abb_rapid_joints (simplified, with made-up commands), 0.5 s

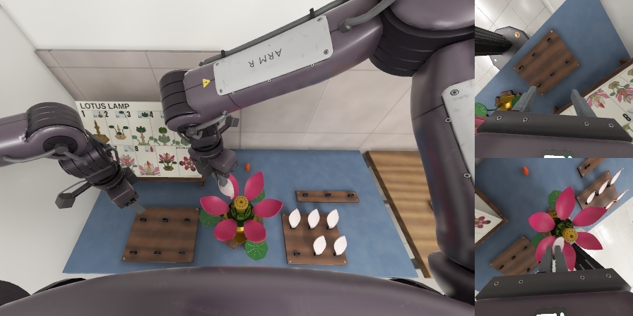R joints 121 -6 -116 96 -66 35 42, 377 48 285, -10 -16 -98, -54 -82 19, 6. L joints 124 73 -133 131 -76 0 -83, 345 301 231, 0 0 -100, 73 68 0, 70. Torso joints 831. Base. Head 0 54. Camera 127 6 740, 58 0 -81, 0 -100 0
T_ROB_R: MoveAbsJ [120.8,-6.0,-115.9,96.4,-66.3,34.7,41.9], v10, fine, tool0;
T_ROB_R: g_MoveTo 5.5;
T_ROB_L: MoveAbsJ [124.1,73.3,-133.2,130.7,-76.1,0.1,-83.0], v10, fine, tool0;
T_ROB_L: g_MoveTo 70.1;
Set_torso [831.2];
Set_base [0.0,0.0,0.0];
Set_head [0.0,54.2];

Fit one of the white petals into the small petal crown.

T_ROB_R: MoveAbsJ [118.0,-7.2,-117.0,95.3,-65.6,32.2,41.7], v50, fine, tool0;
T_ROB_R: g_MoveTo 0.1;
T_ROB_L: MoveAbsJ [124.0,73.5,-133.3,130.7,-76.1,0.0,-83.2], v10, fine, tool0;
Set_base [0.1,0.0,0.0];
Set_head [0.1,54.2];
